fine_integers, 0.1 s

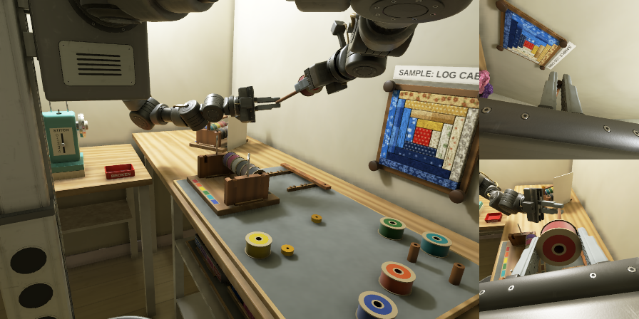R 532 -200 1164, 23 91 -34, 96 -16 24, 57. L 582 -10 1091, 79 -60 14, 8 33 94, 8. Base. Camera -32 -771 1206, 51 80 -31, 85 -52 4
53195,-20030,116425,-15390,-15505,-13207,5683,58156,-1006,109122,11826,8396,4932,840,0,0,0

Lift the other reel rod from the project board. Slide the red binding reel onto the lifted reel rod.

53749,-18144,115693,-15410,-15501,-13212,4591,58208,-934,109098,11816,8403,4922,41,-2,0,1
